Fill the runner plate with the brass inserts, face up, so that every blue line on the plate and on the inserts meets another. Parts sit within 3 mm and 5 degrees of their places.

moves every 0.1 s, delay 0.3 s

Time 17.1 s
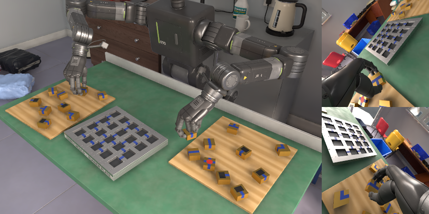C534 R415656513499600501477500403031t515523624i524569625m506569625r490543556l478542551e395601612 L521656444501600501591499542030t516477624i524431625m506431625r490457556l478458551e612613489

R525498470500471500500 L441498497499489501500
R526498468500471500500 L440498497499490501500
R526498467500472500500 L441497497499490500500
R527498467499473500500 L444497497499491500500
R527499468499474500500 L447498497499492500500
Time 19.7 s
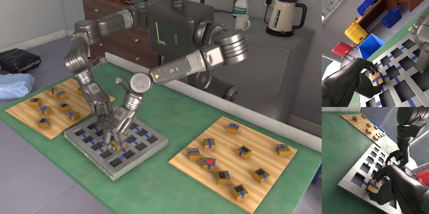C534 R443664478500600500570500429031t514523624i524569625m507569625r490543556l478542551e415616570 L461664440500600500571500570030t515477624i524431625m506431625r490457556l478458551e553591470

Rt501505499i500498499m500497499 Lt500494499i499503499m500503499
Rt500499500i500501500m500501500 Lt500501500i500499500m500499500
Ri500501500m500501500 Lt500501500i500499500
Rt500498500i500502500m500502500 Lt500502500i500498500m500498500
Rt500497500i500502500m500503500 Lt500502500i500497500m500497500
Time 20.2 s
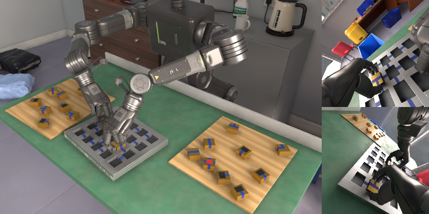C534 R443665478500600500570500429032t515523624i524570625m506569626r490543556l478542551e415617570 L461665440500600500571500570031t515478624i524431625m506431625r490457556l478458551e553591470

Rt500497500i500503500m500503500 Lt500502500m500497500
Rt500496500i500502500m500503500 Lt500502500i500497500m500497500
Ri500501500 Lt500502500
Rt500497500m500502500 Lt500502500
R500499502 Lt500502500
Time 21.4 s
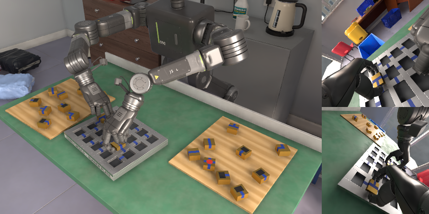C534 R443664478500600500570500428041t514518624i524573625m506574625r490542557l478541552e415616570 L461664440500600500571500570040t515482624i525426625m506426625r490458557l478459552e553590470

R496486528499529499500r500500502l500500502e480470532 L558482499500478500500m500496501l500500502
R494492529500530499500r500500502l500500502 L563493498500477500500
R495495528500530499500 L563497498500475499500
R494497527500530500500 L563499498501474499500
R494498527500530500500 L562499498501474499500
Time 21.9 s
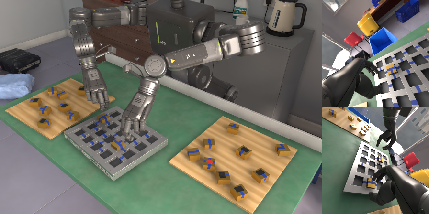C534 R441654486499600500539500408037t515521624i524573625m506573625r490541564l478539558e406604582 L479651439499600500551501586036t515479624i524427625m506427625r490460565l479461560e569585473

R494498527500530500500 L562499498500475499500
R495498526500530499500e500486509 L561499498500474499500e537523512
R495499526500530499500e501487506 L562500498500474499500
R495500526501530500500 L562500498501474499500
R495501527501529500500 L563500498501474499500
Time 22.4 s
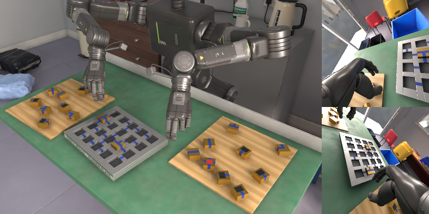C534 R438653499499600499489499401038t515520624i524573625m506574625r490540566l478539559e402594593 L510651438499600500510500599038t515480624i523427625m506427625r490460566l478461560e591591478

R495502528501529500500 L563500497500475499500
R494504529500530500500 L563503498500476499500
R494506528500530500500e504494495 L562506498500477499500
R495510525501527500500 L556513498500479498500
R496513521501524500500 L546519499500482498500e515528519
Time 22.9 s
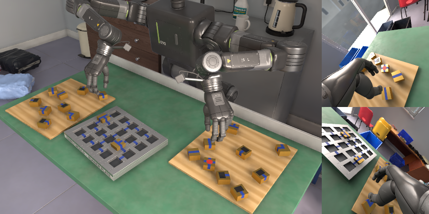C534 R435654512500600499441499419038t515520624i524573625m506574625r490540566l478539559e402589595 L541651436499600500466500594038t515480624i523427625m506427625r490460566l478461560e609607486

R497516515501518499500 L529521500500487499500
R498513508501511500500 L514518500500493499500
R499508503501505500500 L504510500500497499500
L501503501
hold
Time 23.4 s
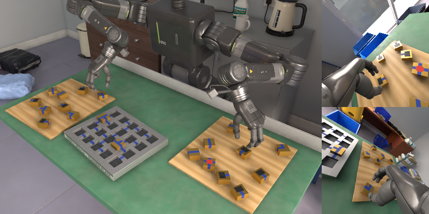C534 R433659523500600499413499450038t515520624i524573625m506574625r490540566l478539559e403590593 L565657435499600500439500579038t515480624i523427625m506427625r490460566l478461560e617624496

hold
hold
hold
R501498501
hold
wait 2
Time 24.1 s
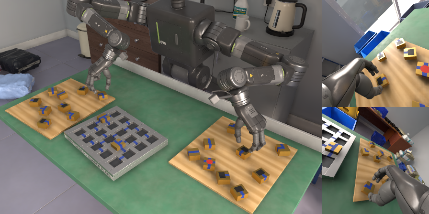C534 R433662524500600500410500456038t515520624i524573625m506574625r490540566l478539559e404591591 L567661435500600500436500576038t515480624i523427625m506427625r490460566l478461560e617625496

R500503501t500497500i500503500m500503500 L499503500500501500500t500503500i500497500m500497500
R501508501i500504500 L498507500500502500500i500496500m500496500
R501511501i500503500 L498509500
R500510501 L499509501
R500508501 L500508501
R500507502 L500507501
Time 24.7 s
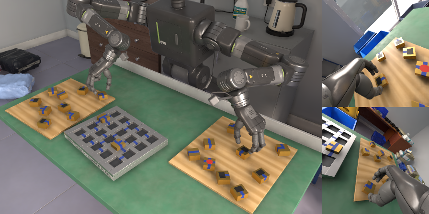C534 R433663524500600500410500456042t515518624i524575625m506576625r490540566l478539559e404592590 L567663435500600500437500577042t515482624i523425625m506425625r490460566l478461560e617625496

R500505501 L500505501
R500503501 L500503501
R500501501
L500499501
hold
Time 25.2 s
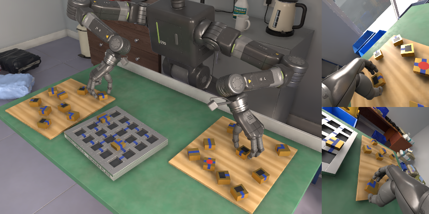C534 R433667524500600500410500456044t515517624i524576625m506576625r490540566l478539559e404594589 L567667435500600500437500578044t515483624i523423625m506423625r490460566l478461560e618625497

hold
Rt500505500i500495500m500495500 Lt500494500i500505500m500505500
hold
Rt500505500 Li500505500
Rt500504500i500495500m500495500 Lt500496500i500505500m500505500
Rt500500501i500495500 Lt500501500i500505500m500505500
Rt501513497i499494499m500494498r500500499l501500499 Lt501495499i500503499m500502499
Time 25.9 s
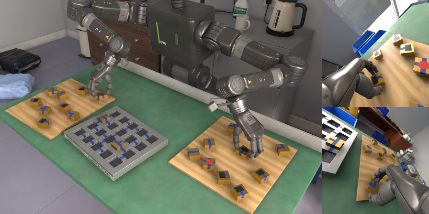C534 R433668524500600500410500456040t515519624i524574625m506574625r490540566l478539559e404595589 L567668435500600500437500578040t515480624i523425625m506425625r490460566l478461560e618625497

R500500501t503528491i498488496m499488495r500500497l501500497 Lt502479494i499509497m499508496r500500498l501500498
Rt505540484i498483494m499483493 Lt504464487i498515495m499514494r500500497
Rt504537485i498482494r500500497 Lt504461484i498518494m499517493l501500497
Rt504538484i498480494m500481493r500500497l501500498 Li498520494m500518493r500500497
Rl501501498 L500499501r500500497l501500497
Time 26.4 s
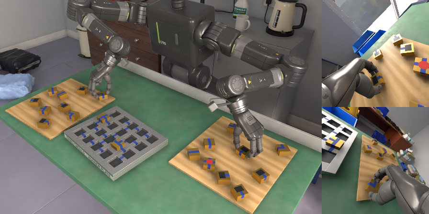C534 R433668524500600500410500456031t515524624i523570625m506569625r490540564l479539558e404595589 L567668435500600500437500578031t515476624i524430625m506430624r490460565l479461559e618625497

Rt503535486i498481495m499482493r500500497l501501498
Rt503532488i499483495m499484494r500501497l500500498 Lt504464486i498519495m499518494r500500497l500500498
R500498501t502528491i499486496m499486495l500500498 L499497501t504467487i498518495m498516494l500500498
R500493501t502524493i499488497m500488496r500501497l500500498 L499493501t503469489i498516496m498515495r500499497l500500498
R500485501500499500500t501520494i499489497m499490496l500501498 L500485501500501500500t503473491i498514496m499513496l500499498
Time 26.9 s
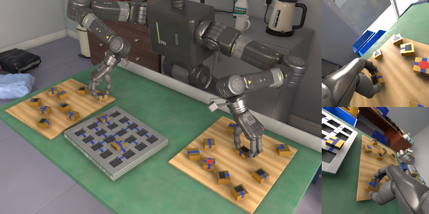C534 R433668524500600500410500456030t515525624i523570625m506569625r490540560l479540554e404595589 L567668435500600500437500578030t515475624i524430625m507430624r490460560l479461555e618625497

R500477496499492500500t501517495i499491498m499491497r500501498e500486508 L492477503500506500500t503476493i498513497m500512497
R500473487499482500500t501516496i499492498m499492498l500501499e500485510 L477473507500513500500t502478494i498512497m500511497r499499499l500499499
R499477478500474500500t502521495i499490498m500490497r500501499l500501499e498489511 L463475509499519500500t502479494i498511497m499510496r499499499l500499499
R499484472500471500500t503527492i498487497m500487496r500501499e498496507 L457482510499523500500t502481495m499509497
R499490471500471500500t503530490i498486496m499486495e498503503 L456489510500523500500i499510498r500499499l500499499
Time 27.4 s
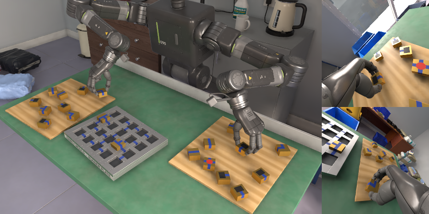C534 R433664523500600500412500453031t515524624i524569625m506570625r490542557l478541552e403592591 L566664435500600501439499579030t515475624i524430625m507430625r491459557l479460552e617625496

R500493470499470500500i498484496m499485495e498506501 L457493510500523500500t503476493i499512497m500511496r500498499
R500495471499470500500t503527491i499485496e498507500 L459495509500523501500t503473491i499513496m500512495
R500496472499470500500t502526492i499486496m500486495e499506498 L460496509500523501500t503472490i499514496m500513495
R500497473500470499500t502525493i499487497m499487496e500508495 L461497510500523501500t503471490i498516496m499514495
R500498473500470499500t502523494i498489497m499489496e501510492 L461497510500523500500t503469490m499515495
